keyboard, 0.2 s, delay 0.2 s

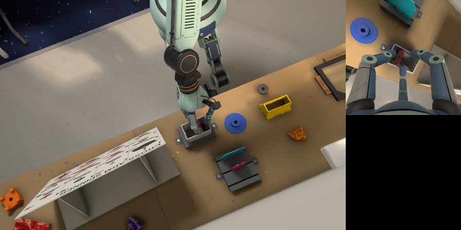R 5 852 305, 17 90 -41, -92 0 -38, 42, tips 0 -27 148, 23 13 146, -30 16 148. Base. Camera 955, -9 93 37, 100 10 0

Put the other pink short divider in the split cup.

> d7 r4 s8 i1 e1 j3 x5 middle 2 -1 -1
